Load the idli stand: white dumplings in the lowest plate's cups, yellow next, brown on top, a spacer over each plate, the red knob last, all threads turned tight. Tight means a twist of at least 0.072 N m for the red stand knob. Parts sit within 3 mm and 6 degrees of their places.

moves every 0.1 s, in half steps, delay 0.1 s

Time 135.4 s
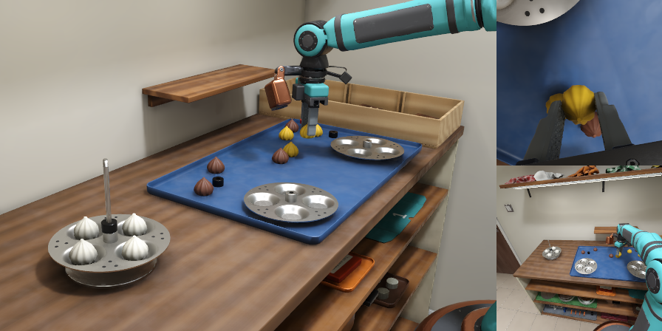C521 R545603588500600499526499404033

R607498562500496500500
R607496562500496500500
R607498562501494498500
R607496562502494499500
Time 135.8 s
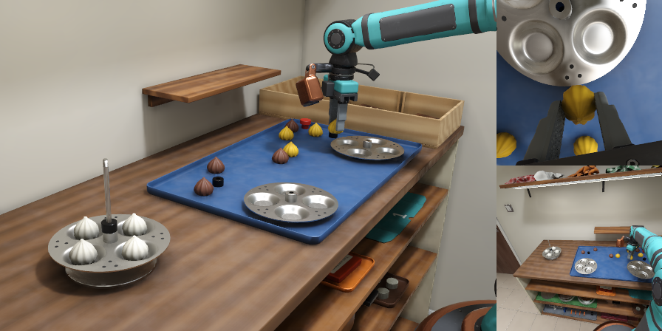C521 R564603600499600499529499404033

R607502562502494499500
R605504559
R591514553501496498500
R571522540
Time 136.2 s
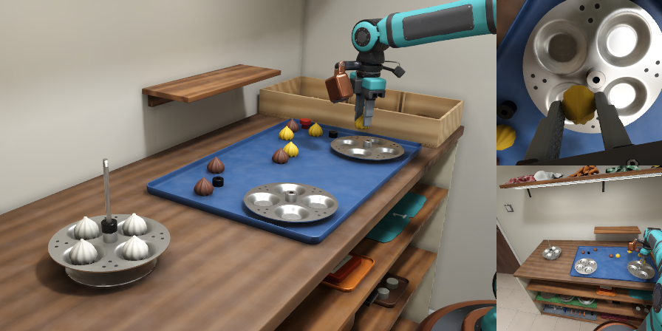C521 R584603611499600500533500406033

R542518525501498498500
hold
hold
hold
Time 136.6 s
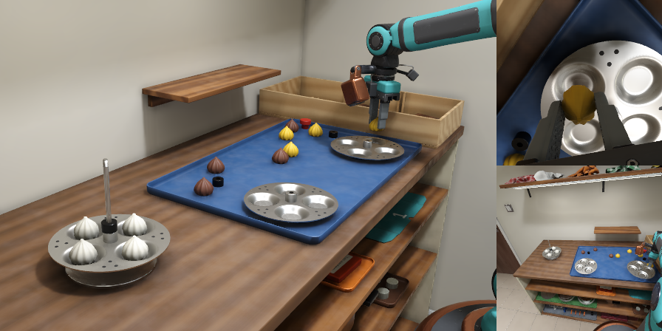C521 R594606617500600500534500406033

hold
hold
R501500498
R499500498
hold
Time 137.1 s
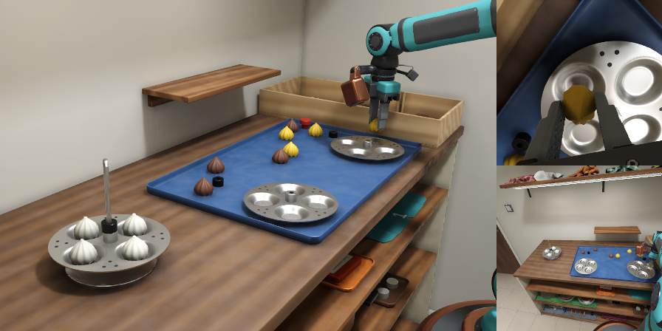C521 R593606617500600500534500406033

hold
hold
R501520498
R501542498
R501552498
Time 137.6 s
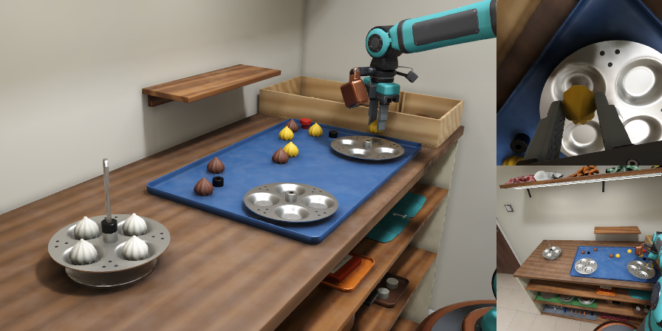C521 R593609617500600500534500406033

R501546498
R501528498
hold
hold
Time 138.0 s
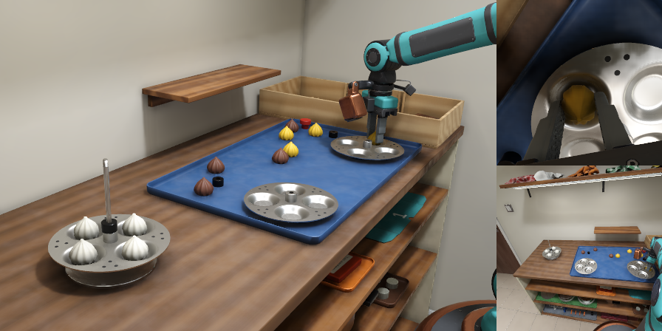C521 R593616617500600500534500406033

hold
R502498499500500500517
hold
hold
R501498498
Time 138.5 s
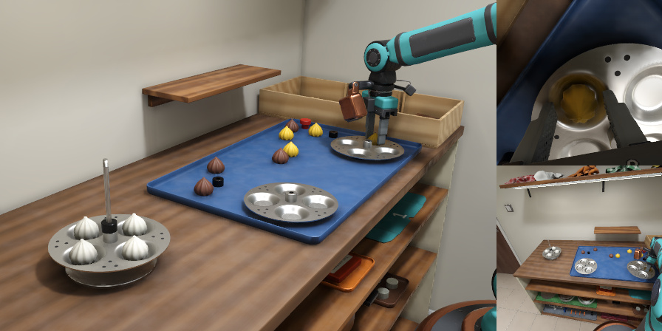C521 R593616617500600500534500406050

R496480501
R490448505
R467430519
R436436537
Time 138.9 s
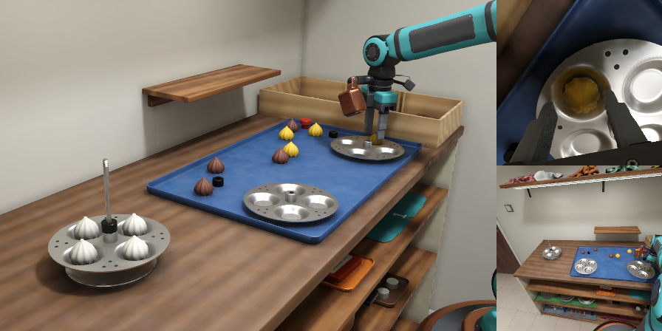C521 R592611618500600500534500406050

R407460553
R393480564
R388492564
R390498565
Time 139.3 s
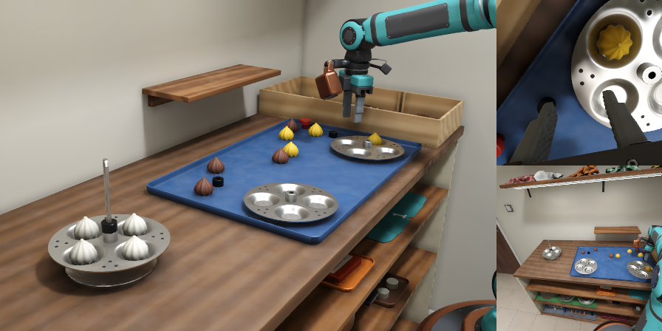C521 R575604628501600500534499406050

R398506559
R414518549
R441520534
R470512516
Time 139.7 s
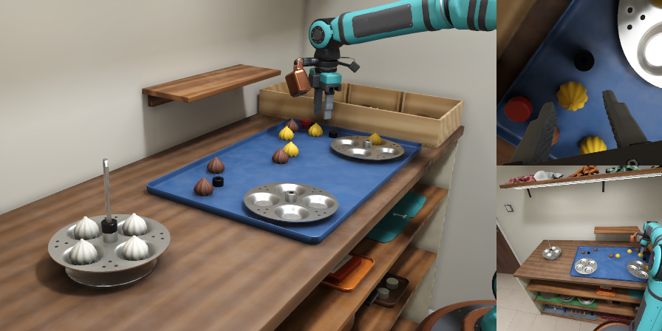C521 R557606638501600499534499406050

hold
hold
R502498499
hold
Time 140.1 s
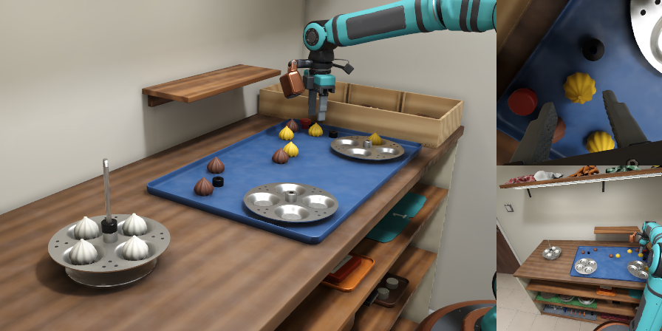C521 R554607640500600500534500406050

hold
R501520498500498500497
R501540496
R501554496500500500497
R503550497
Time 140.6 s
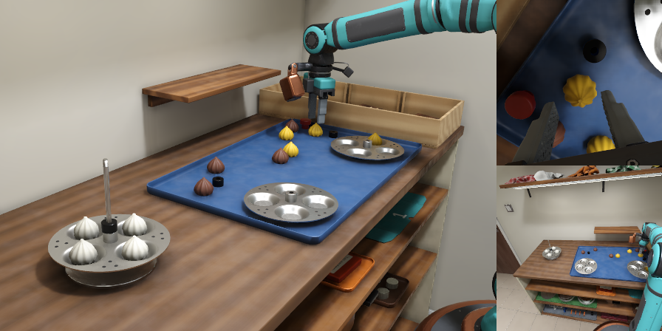C521 R554611640500600500535500406047

R502530499502500501497
R502512499
R501500498499500502497
hold
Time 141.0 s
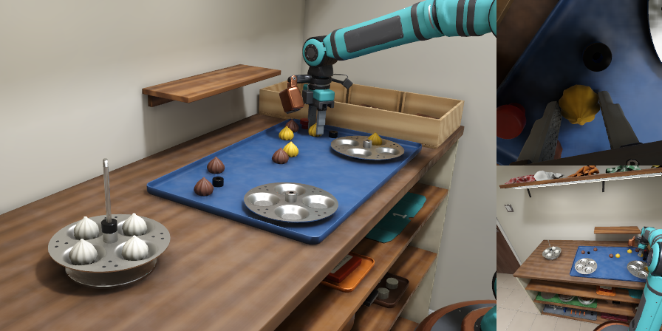C521 R555618639500600500535500406041

R501498498500500500500
hold
hold
hold
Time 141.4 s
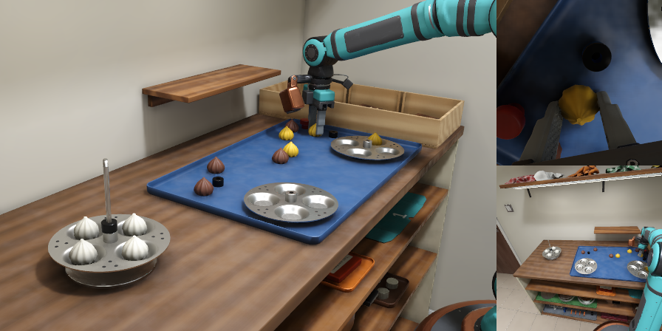C521 R555618639500600500535500406038

R502498501500500500497
hold
hold
R501498498
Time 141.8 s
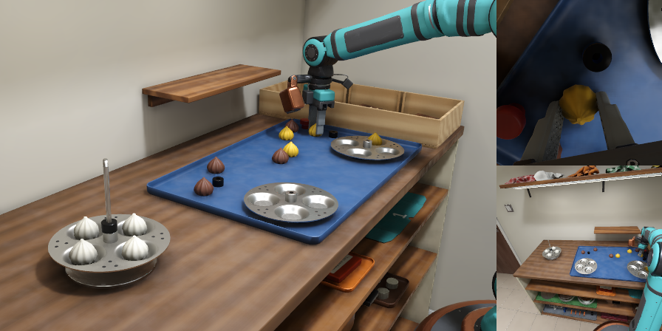C521 R555618639500600500535500406036

hold
hold
R501498498500500500497
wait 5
R503466497
R509436492
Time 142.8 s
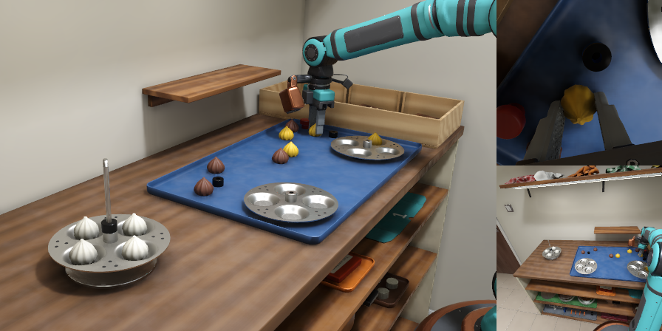C521 R555618639500600500535500406033

R530420471
R551430449
R570450427
R581470420
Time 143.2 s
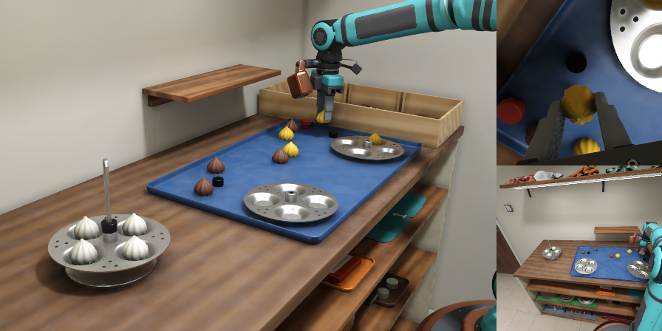C521 R561605633500600500535500406033

R584486417
R584494415
R584496415
R584498415
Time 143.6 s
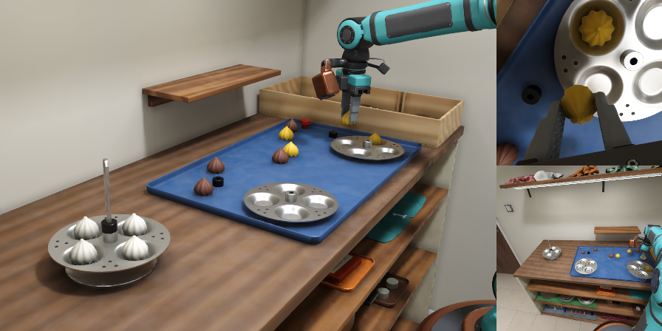C521 R576603618500600500535500406033

R584500415
R584504417
R572512430
R556520446
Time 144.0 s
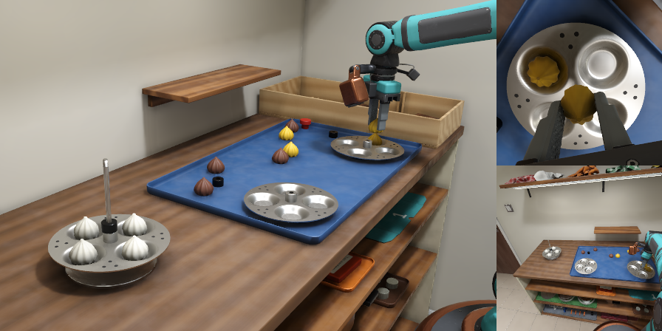C521 R592603603500600500535500406033

R533518468
hold
hold
hold
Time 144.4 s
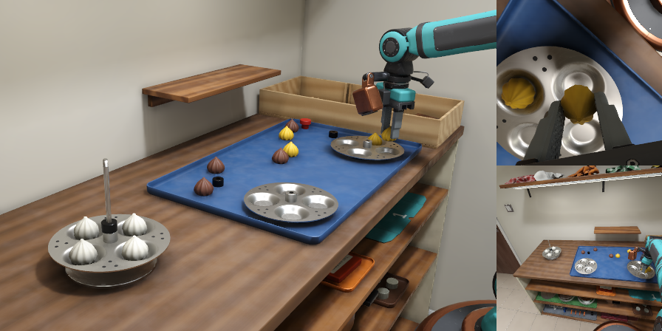C521 R597606597500600500535500406033

hold
R501518498
R501540498
R502552499
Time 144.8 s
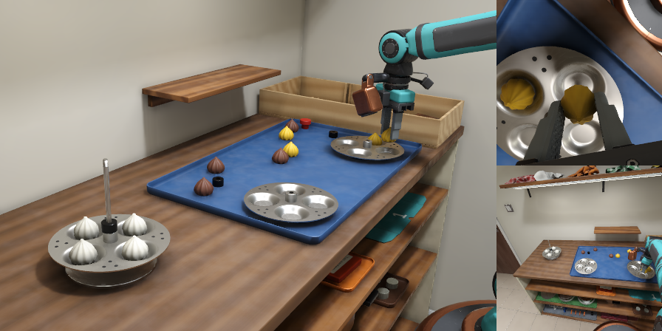C521 R597608597500600500535500406033

R502548499
R502528499
hold
hold
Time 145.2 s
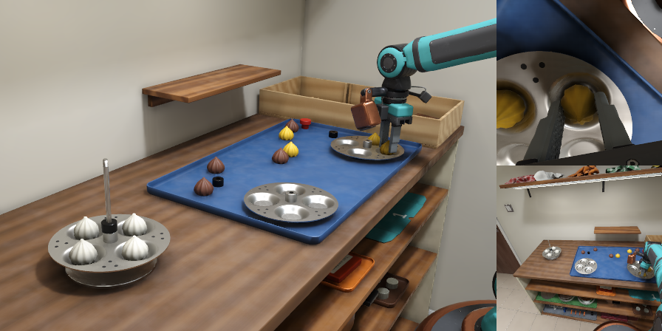C521 R597616597500600500535500406033

hold
R500498500500500500517
hold
hold
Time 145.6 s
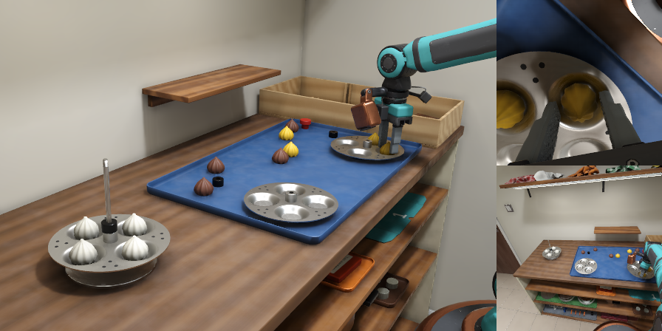C521 R597616597500600500535500406050

hold
R499482498
R490452497
R466434496
R430438496
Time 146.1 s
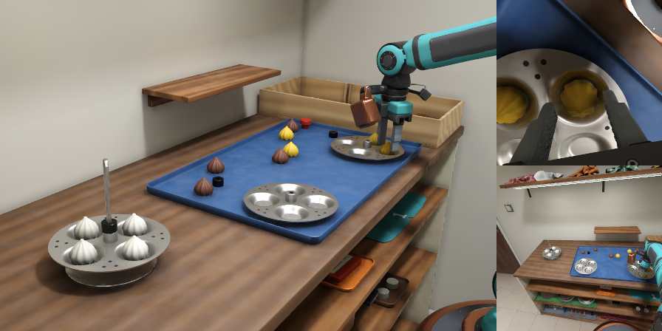C521 R597613597500600500535500406050

R399458494
R383476494
R379488492
R379494492
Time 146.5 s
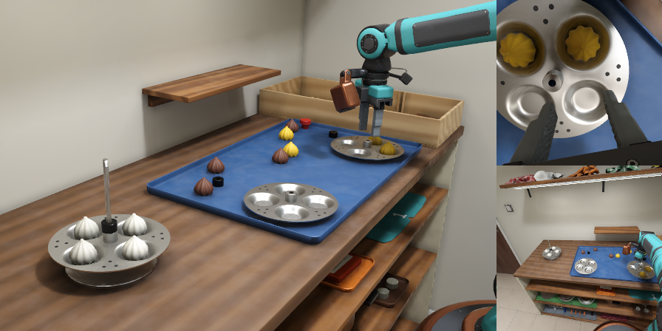C521 R581604596501600500535500406050

R379498492
R377498492
R377500492
R377502492
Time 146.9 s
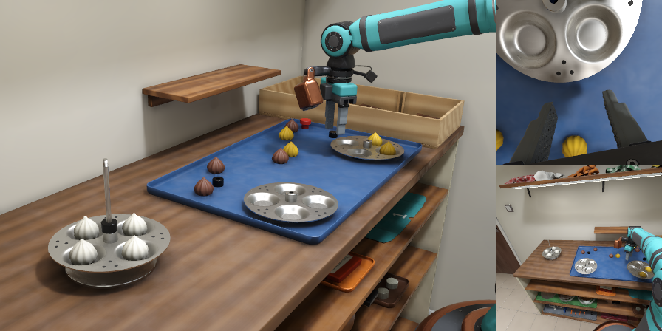C521 R558604595501600500535500406050

R389510493
R407518495
R437520495
R469512499
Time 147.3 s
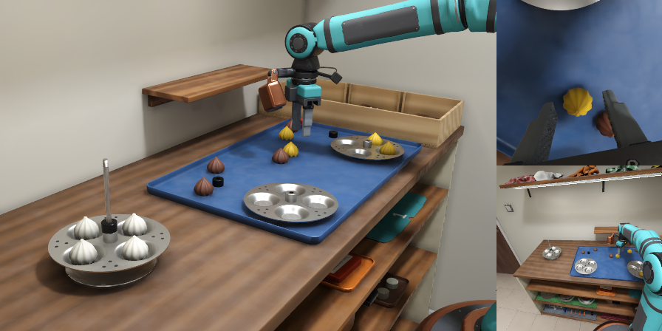C521 R537606594501600500535500406050

hold
hold
hold
hold
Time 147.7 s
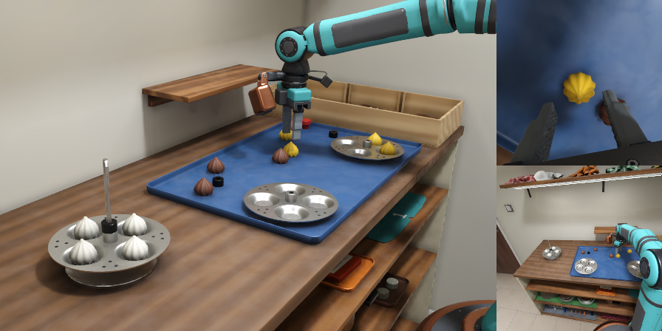C521 R532607594501600500535500406050

hold
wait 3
R504520499499500502497
R504542499499500502496
R502554499
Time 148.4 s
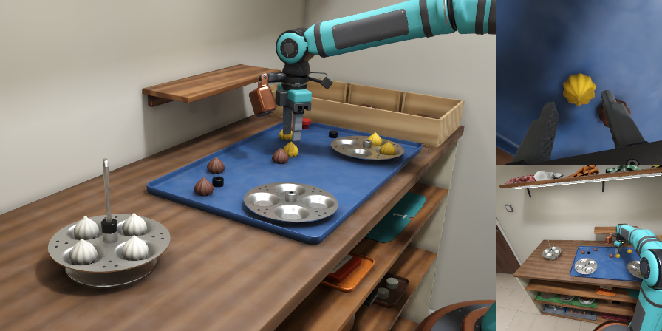C521 R533610594500600500535500406046

R502548499500500500497
R502530501
R502512499502500501497
hold
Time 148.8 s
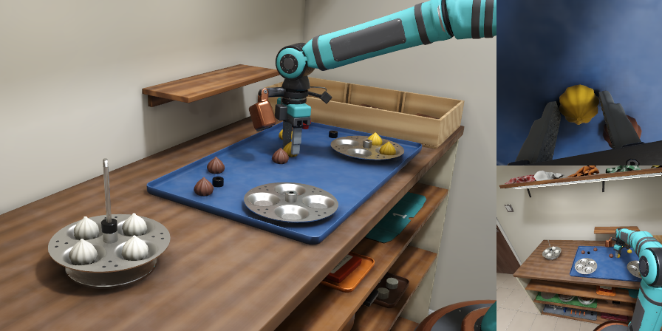C521 R533618594500600500535500406040

R502496499500500500497
hold
hold
hold
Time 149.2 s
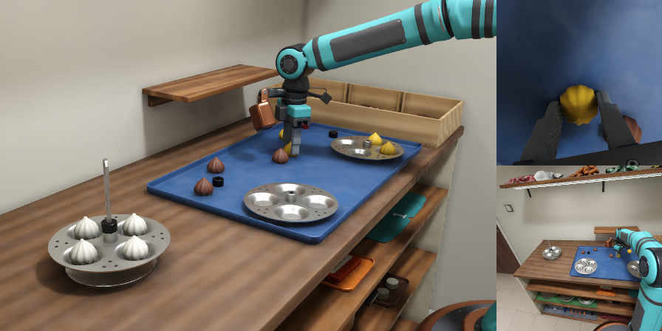C521 R533618594500600500535500406038

R500498500500500500497
hold
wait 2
R502498499500500500497
hold
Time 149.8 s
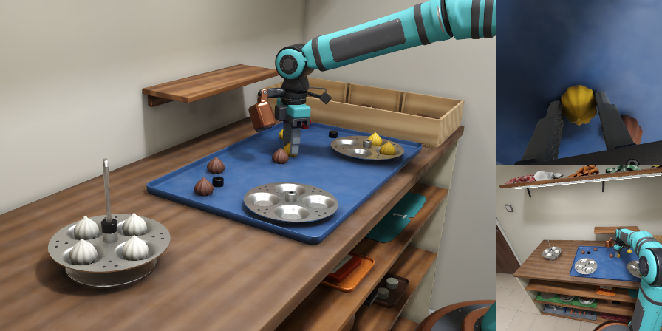C521 R533618594500600500535500406035

hold
hold
R504468499
R511440499500498500500
R536422498499488502500
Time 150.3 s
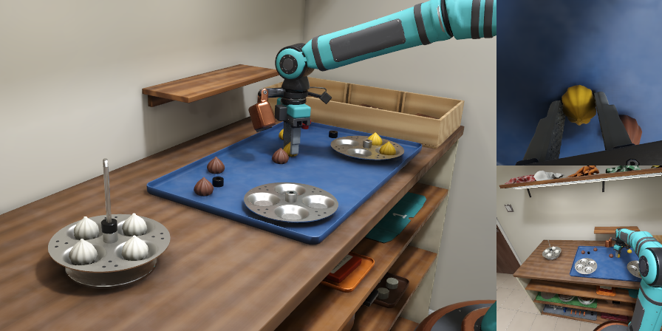C521 R533617594500600500535500406033

R565428499500476500500
R592448499500466500500
R605468498500462500500
R611484498500462500500
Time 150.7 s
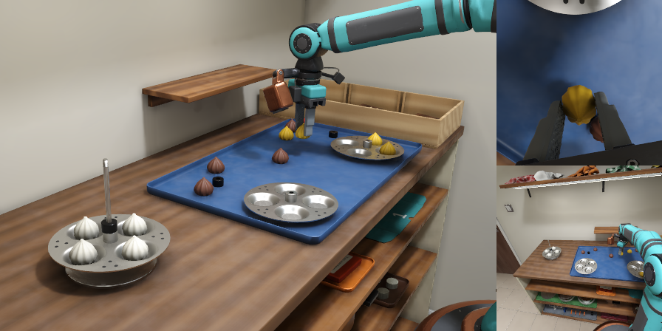C521 R543604594500600500546500411033

R613492499500464500500
R614498497500464500500
R610504496501464498500
R595514497501468498500
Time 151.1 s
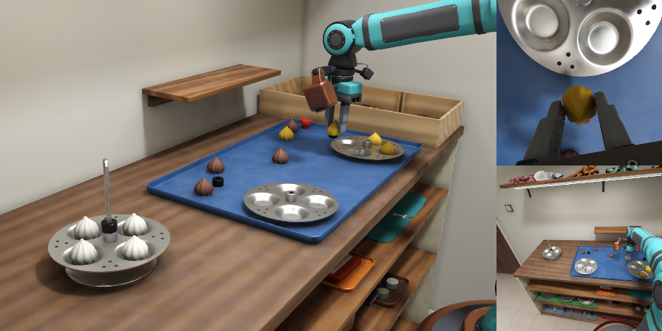C521 R563603593499600500566500425033

R573522499501474498500
R542518500500484500500
R519506499
hold
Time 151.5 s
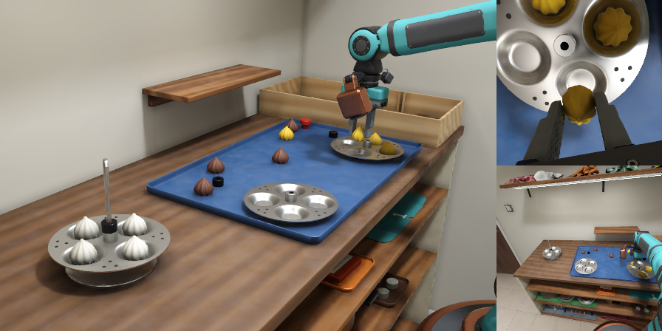C521 R578606593499600500579500438033

hold
R501498498
hold
hold
R501498498
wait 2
R501520498
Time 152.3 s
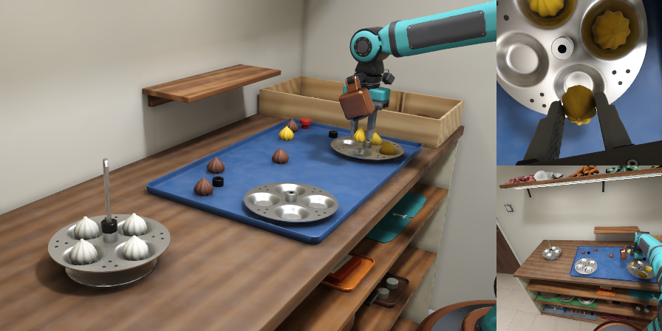C521 R578606593500600500579500439033

R501542498
R501554498
R501548498
R501528498
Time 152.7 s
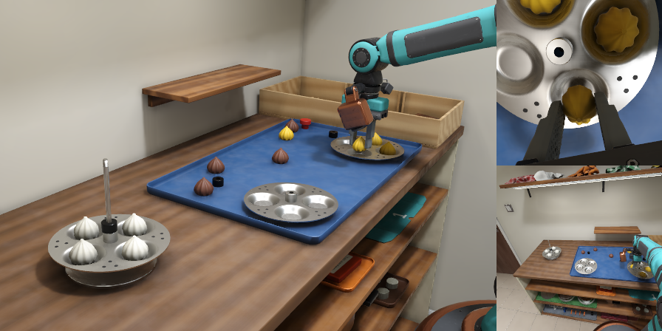C521 R578614593500600500579500439033

hold
hold
hold
R502498501500500500517
hold
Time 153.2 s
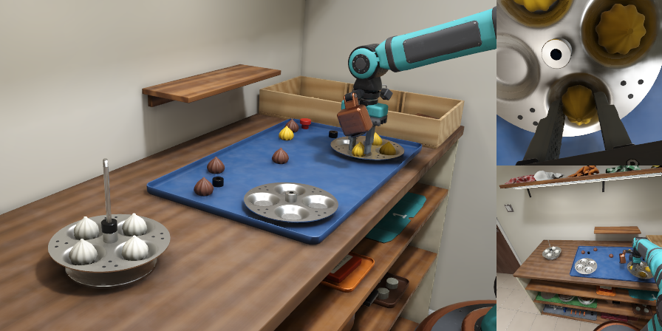C521 R578616593500600500579500439033

hold
R501498498
R498480501
R489448507
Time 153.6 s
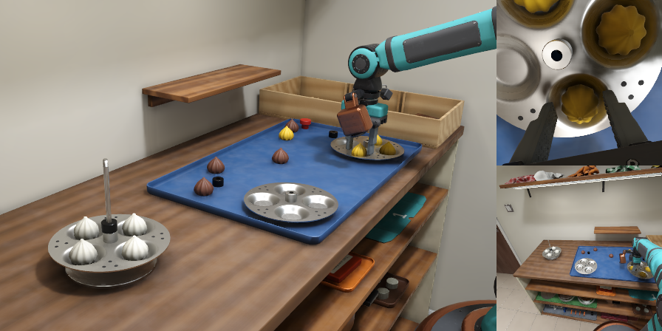C521 R578616593500600500579500439050

R470430524
R440438547
R415462568
R401480579
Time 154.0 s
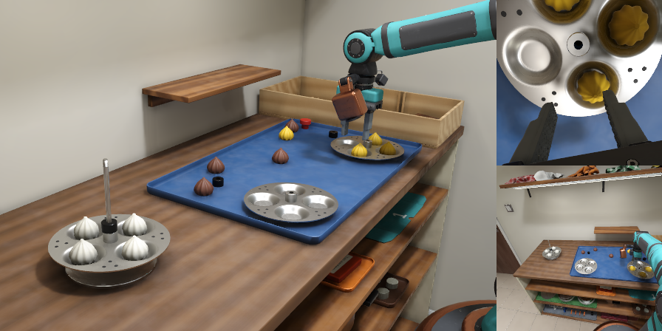C521 R573606597499600500579500439050

R400490582
R400494580
R398498580502500501500
R398500580
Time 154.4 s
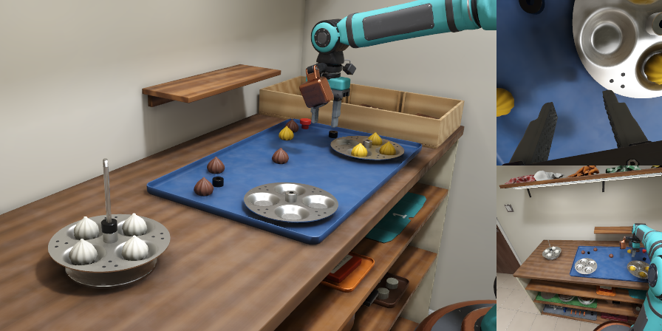C521 R554604612500600499579499439050

R406508574
R422520564
R447522544
R473512521
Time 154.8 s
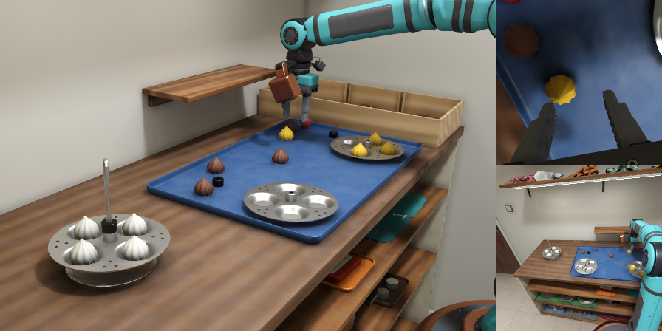C521 R536606626500600500579500439050

hold
R502496499
hold
R502498501
